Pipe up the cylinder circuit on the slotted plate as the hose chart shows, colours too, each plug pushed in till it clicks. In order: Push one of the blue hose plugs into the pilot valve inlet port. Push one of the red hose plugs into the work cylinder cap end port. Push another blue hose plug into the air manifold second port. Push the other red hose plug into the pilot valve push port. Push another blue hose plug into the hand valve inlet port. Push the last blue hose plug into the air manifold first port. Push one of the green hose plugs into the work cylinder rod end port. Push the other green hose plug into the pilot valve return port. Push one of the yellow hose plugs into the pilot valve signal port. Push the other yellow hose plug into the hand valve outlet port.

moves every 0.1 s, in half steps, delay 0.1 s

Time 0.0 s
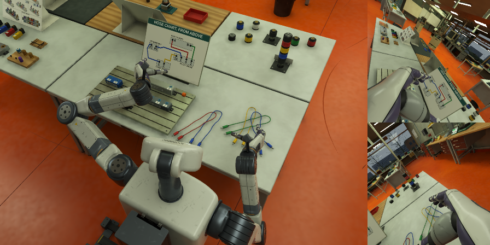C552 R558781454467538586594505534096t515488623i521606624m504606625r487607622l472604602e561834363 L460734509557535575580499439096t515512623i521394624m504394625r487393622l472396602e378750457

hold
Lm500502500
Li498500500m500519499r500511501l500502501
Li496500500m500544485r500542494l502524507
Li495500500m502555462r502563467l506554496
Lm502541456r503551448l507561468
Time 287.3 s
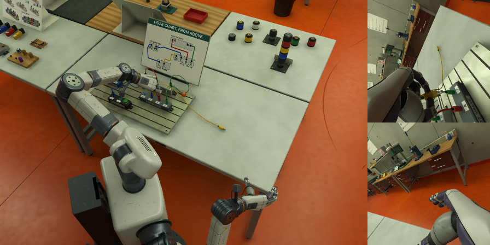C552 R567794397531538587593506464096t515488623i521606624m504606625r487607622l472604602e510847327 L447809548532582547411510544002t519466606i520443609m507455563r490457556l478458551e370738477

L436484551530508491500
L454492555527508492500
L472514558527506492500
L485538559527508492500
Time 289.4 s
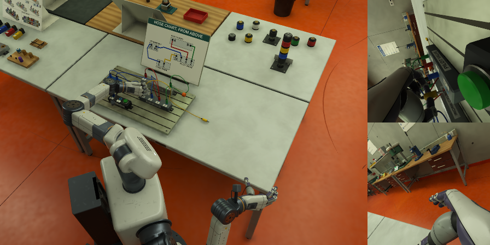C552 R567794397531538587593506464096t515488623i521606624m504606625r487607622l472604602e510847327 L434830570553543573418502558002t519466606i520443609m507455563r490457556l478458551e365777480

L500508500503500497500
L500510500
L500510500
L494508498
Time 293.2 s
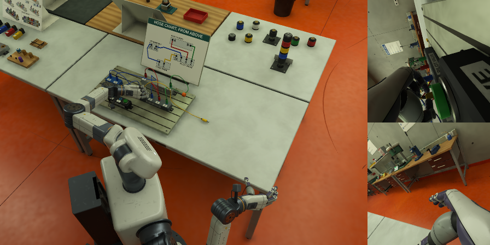C552 R567794397531538587593506464096t515488623i521606624m504606625r487607622l472604602e510847327 L431832567554544572419507558009t515470606i518436608m507455564r490458557l478458551e364778478

L492436451494496500500t501503500i499497500m500502507r500501504l500501504e467458448
Re500500500 L506436455486492497500t502500501m500500506r500500502l500501502
L516446461480488496500i500501500m500500504r500500502l500500502
L526458468472482495500t501499500m500499503
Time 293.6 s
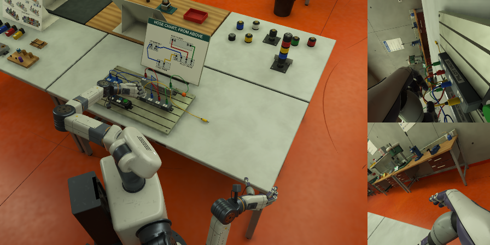C552 R567794397531538587593506464096t515488623i521606624m504606625r487607622l472604602e510847327 L431820558551549571416513552013t517473607i517433608m507457572r490459561l478460555e359770469

L534460469470480494500r500500502l501500502
L543468468466478493500r500500502
L549472470466478493500r500500502l500500502
L554480475466478493500r500500502l500500502
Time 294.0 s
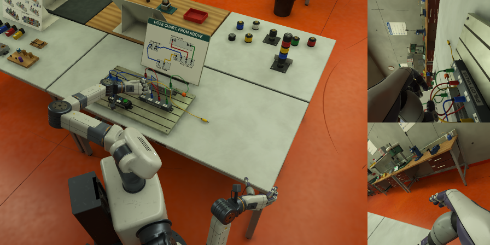C552 R567794397532538587593505464096t515488623i521606624m504606625r487607622l472604602e510847327 L439814552543562565410526535012t517472606i517434608m507456574r490459564l479460558e358759467

L559488477468478493500
L560494479468478493500r500501501
L561496482467478495500r500501501
L562500486467480495500
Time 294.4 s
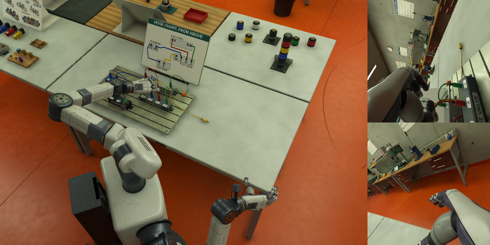C552 R567794397532538587593505464096t515488623i521606624m504606625r487607622l472604602e510847327 L450813548537575556407535514012t517472606i517434608m507456574r490460566l478461559e362750471

L564504487466480493500
L564506487466478493500
L561506488468478493500
L562508486468478493500
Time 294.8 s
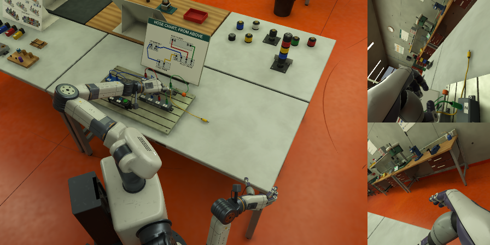C552 R567794397532538587593505464096t515488623i521606624m504606625r487607622l472604602e510847327 L463814545533585542409540491012t517472606i517434608m507456574r490460566l478461559e368745478

L563510489468478493500
L563512489466478494500
L562514491466478494500
L561516488467478495500
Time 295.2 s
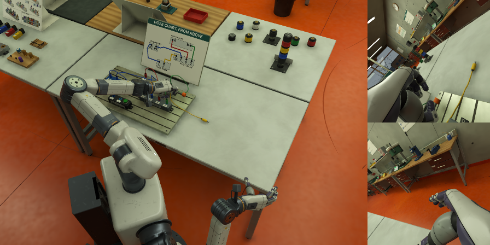C552 R567794397532538587593505464096t515488623i521606624m504606625r487607622l472604602e510847327 L475817542531591526413538468012t517472606i517434608m507456574r490460566l478461559e377742487

L559518488468478493500
L559520488468478493500
L559520488468478493500
L559522488467478495500
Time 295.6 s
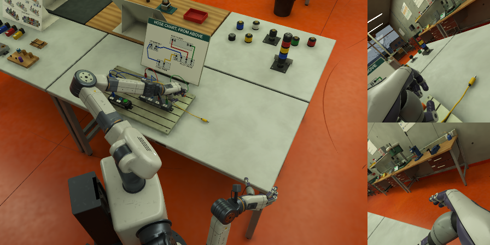C552 R567794397532538587593505464096t515488623i521606624m504606625r487607622l472604602e510847327 L487821539532594510421532448012t517472606i517434608m507456574r490460566l478461559e385744495

L557524487467478495500
L556528484466478493500
L552530485468478493500
L549534486468478493500
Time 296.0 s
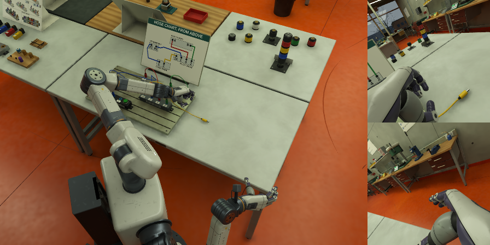C552 R567794397532538587593506464096t515488623i521606624m504606625r487607622l472604602e510847327 L498826535536593493432521430012t517472606i517434608m507456574r490460566l478461559e393750503

L547538485467478495500
L546540482468478493500
L541542484472480495500
L535548484476484496500
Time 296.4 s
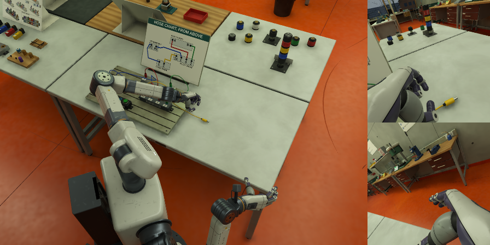C552 R567794397531538587593506464096t515488623i521606624m504606625r487607622l472604602e510847327 L508834531541589479444507418012t517472606i517434608m507456574r490460566l478461559e399759508

L529552486482488497500
L522548488490492498500
L516538493
L508522497
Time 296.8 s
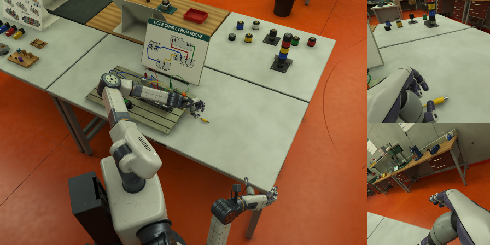C552 R567794397531538587593506464096t515488623i521606624m504606625r487607622l472604602e510847327 L512843529544586474449500414012t517472606i517434608m507456574r490460566l478461559e404766511

hold
hold
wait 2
L503508497
L508518497500502500500
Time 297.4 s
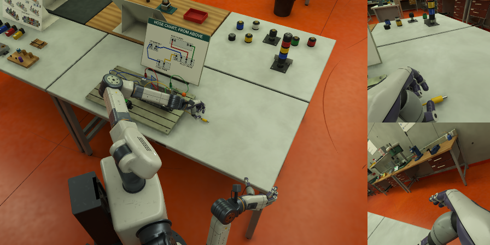C552 R567794397531538587593506464096t515488623i521606624m504606625r487607622l472604602e510847327 L513844529544586474449501414012t517472606i517434608m507456574r490460566l478461559e405767512

L511528494
L514532493498502499500
L511532494
L507528494
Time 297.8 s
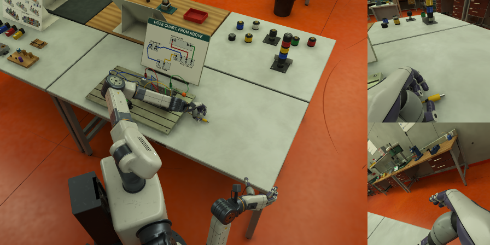C552 R567794397531538587593506464096t515488623i521606624m504606625r487607622l472604602e510847327 L515850527544586473447500415012t517472606i517434608m507456574r490460566l478461559e409770513

L503522497
L503516499
L503510499
hold
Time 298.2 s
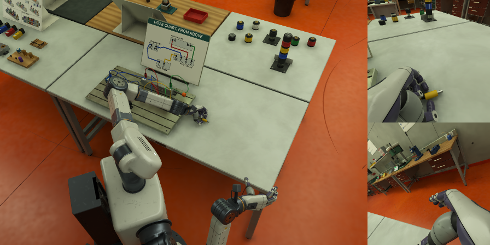C552 R567794397531538587593506464096t515488623i521606624m504606625r487607622l472604602e510847327 L516854527544586473448500415012t517472606i517434608m507456574r490460566l478461559e410772513

hold
hold
Lt500501500
Lt500495500i501505500
hold
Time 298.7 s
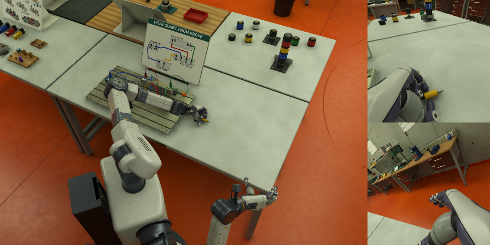C552 R567794397531538587593506464096t515488623i521606624m504606625r487607622l472604602e510847327 L516854527544586473448500415012t518472606i517434608m507456574r490460566l478461559e410772513

Lt500496500i500505500
Li500505500
Lt499499500i500505500
Lt500498500
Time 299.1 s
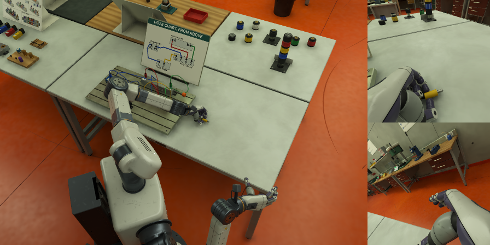C552 R567794397531538587593506464096t515488623i521606624m504606625r487607622l472604602e510847327 L516854527544586473448500415004t518467606i518440608m507456574r490460566l478461559e410772513

Lt500499499i501503499
Lt501491496i502509495m500500498r500499498l501500498
Lt501485492i503515491m500500497r500500497
Lt502483492i503515491m500500497l501500497
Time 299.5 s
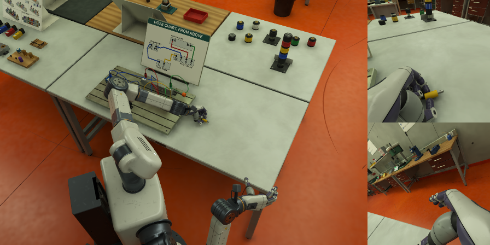C552 R567794397531538587593506464096t515488623i521606624m504606625r487607622l472604602e510847327 L516854527544586473448500415002t518466605i519443607m507456573r490459565l479460558e410772513

Lt501485493i502514492m500500497r500500497
Lt501487494i502512494m500500497r500500497l500500498
Lt501485492i502514492m500500497r500500497l500500498
Lt502484491i502516490m500500497r500500497l500500498
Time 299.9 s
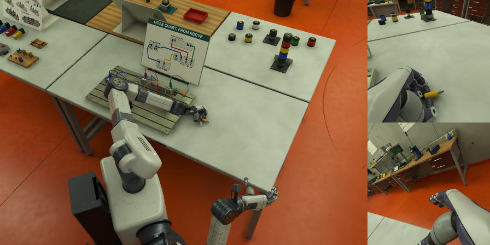C552 R567794397531538587593506464096t515488623i521606624m504606625r487607622l472604602e510847327 L516854527544586473448500415001t518465606i521443608m507456569r490460561l479460555e410772513

Lm500500497l500499498
Lm500500497r500499497l500499498
Lt502484491m500500497l500499498
L499498502t502483491l500499498
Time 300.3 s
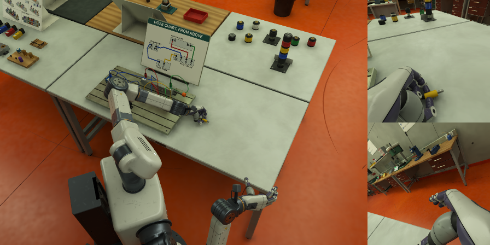C552 R567794397531538587593506464096t515488623i521606624m504606625r487607622l472604602e510847327 L516854527544586473447500415001t518465606i519443607m507456565r491459558l479459553e410772513

L500478504501500503500t502482490i504517489m500499498r499499499
L501454507503500503500t501484492i503516491l500499499
L505432509511504509500t501489494i502512494r499499499
L506422511517506516500t501492497i502509496m500500499r500499499
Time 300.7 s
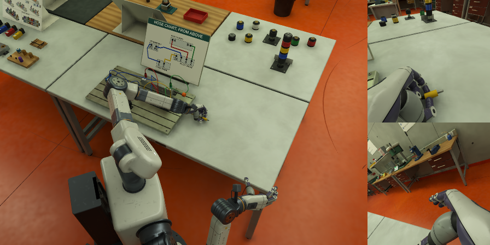C552 R567794397531538587593506464096t515488623i521606624m504606625r487607622l472604602e510847327 L516848528543587474448500415001t517465606i519443608m507455563r490458557l478458551e408770513

L506410518522508524500t501492496
L506404522525508528500t502491495i498509494r500499499
L505400526527510528500t502488494i500511493
L502400527527510528500t503487493i501513492m500500501
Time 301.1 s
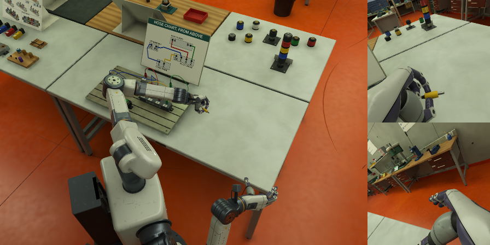C552 R567794397532538587593506464096t515488623i521606624m504606625r487607622l472604602e510847327 L517831532527595487443505418001t517466606i520443608m507455562r490457556l478458551e408769513

L497404529527508528500i501512493
L492406529527508528500
L488420525522508524500t502485492i503514491
L485432522520506519500t502483491i503516490
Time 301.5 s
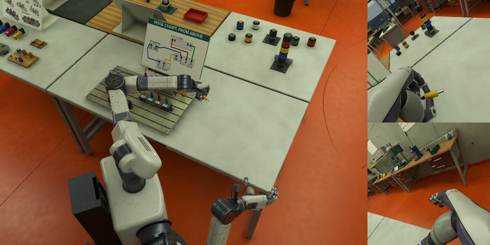C552 R567794397532538587593506464096t515488623i521606624m504606625r487607622l472604602e510847327 L515812538508600504437508423001t518466606i518443608m507455563r490457556l478458551e412771514

L483448519514504512500t502482490i504517489
L485464515508502508500t502486493i503514492
L490482509t501490496i501510495m500500499r500499499
L497494503501500503500t501492497i502508496r500499500
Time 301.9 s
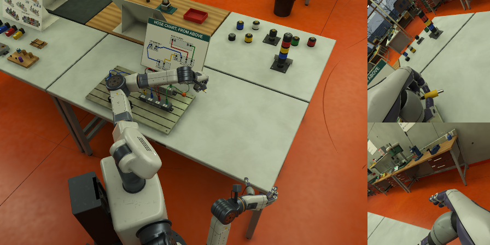C552 R567794397531538587593506464096t515488623i521606624m504606625r487607622l472604602e510847327 L512802542500599512434509425001t518465606i518443608m507455563r490457555l478458551e413771514

Lt501492496
Lt501491496
hold
hold
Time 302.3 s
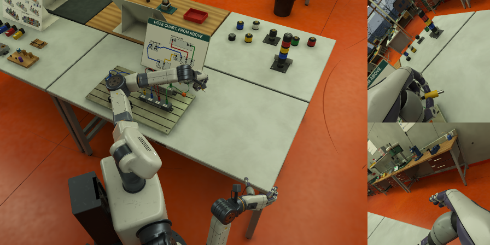C552 R567794397531538587593506464096t515488623i521606624m504606625r487607622l472604602e510847327 L511802542499599512434509425002t518466606i520443608m507455562r490457556l478458551e413771514

hold
hold
L477498503502502501500
L451496510505502504500
L421496517513504512500t502490495i501510494m500500501
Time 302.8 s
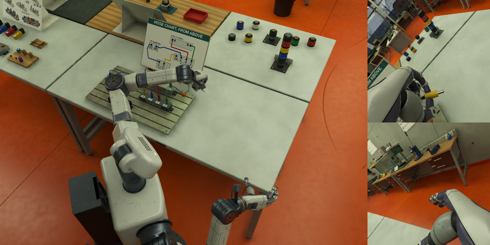C552 R567794397531538587593506464096t515488623i521606624m504606625r487607622l472604602e510847327 L507802543498599514433509426002t518466606i520443608m507455562r490456556l478458551e409768513

L405496520517506518500t502491496i501509495e429456469
L394496521521506522500e422450459
L389494522523506523500e418450451
L389496522522508524500
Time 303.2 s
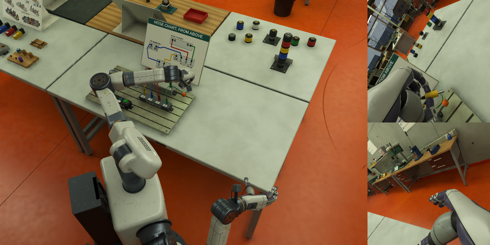C552 R567794397531538587593506464096t515488623i521606624m504606625r487607622l472604602e510847327 L487801547486595527429510430002t519466606i520443608m507455563r490456556l478458551e393758505

L387498523522508524500
L387498523524508525500
L386500520524508525500
L386500520524508525500
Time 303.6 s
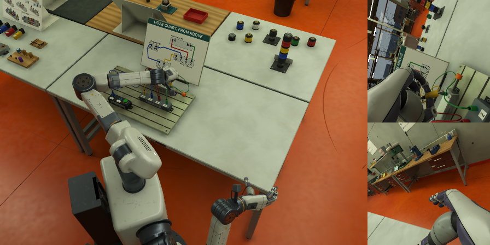C552 R567794397531538587593506464096t515488623i521606624m504606625r487607622l472604602e510847327 L464800552473586544424508436002t519466606i520443608m507455563r490456556l478458551e379748492

L386500520524506525500
L388502521524506525500e446474426
L387504518524508525500
L385508517525508523500
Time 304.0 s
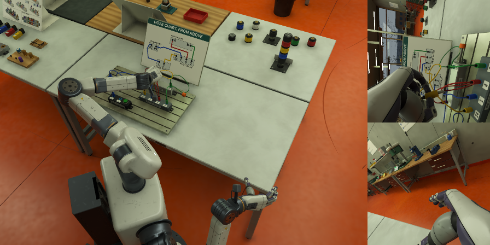C552 R567794397531538587593506464096t515488623i521606624m504606625r487607622l472604602e510847327 L441800557462571559419505441002t519466606i520443608m507455563r490456556l478458551e369742478

L384512515525508523500
L385516516523508523500
L390520515521506522500
L409526512513504516500
